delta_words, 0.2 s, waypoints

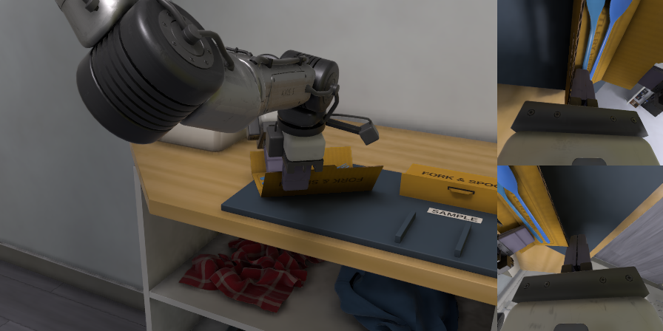R 71 359 823, -4 97 25, 14 25 -96, 0. L 51 393 962, 9 78 -61, 11 -62 -78, 0. Base. Camera 421, 0 38 93, 100 0 0

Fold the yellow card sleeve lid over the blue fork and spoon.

R left 3 up 8 away 14 tipaway 3 tipleft 1 open 5 L left 1 down 8 near 1 tipaway 0 open 1 B500500500
